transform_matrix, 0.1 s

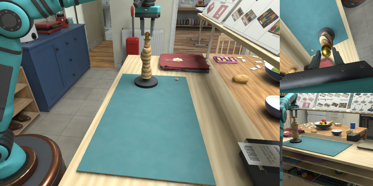R 798 278 285, 0 0 -100, -91 41 0, 37. Camera 717 -580 461, 5 85 -52, 100 -5 0
matrix: -0.412 -0.911 0.003 0.798 -0.911 0.412 0.000 0.278 -0.001 -0.002 -1.000 0.285; gripper: 0.037

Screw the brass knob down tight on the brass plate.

matrix: 0.099 -0.995 0.001 0.798 -0.995 -0.099 0.001 0.277 -0.001 -0.001 -1.000 0.284
